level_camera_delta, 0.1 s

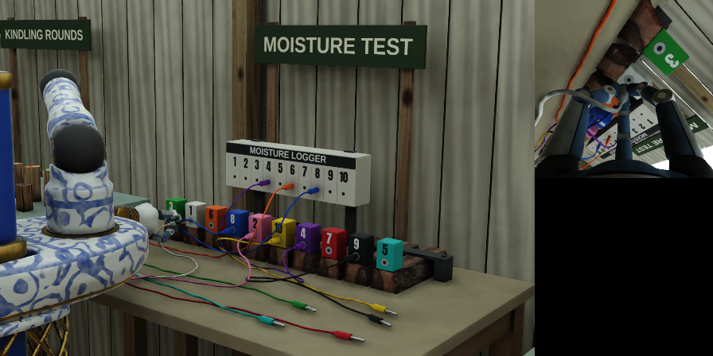R -250 511 2102, 64 25 73, 4 -95 30, 8, tips 0 -12 146, 10 7 146, -10 6 146. Base. Camera 1364, 0 18 98, 100 -1 0

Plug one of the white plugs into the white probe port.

R492495497493511511505t500521487i475485481m525485481 B500500500
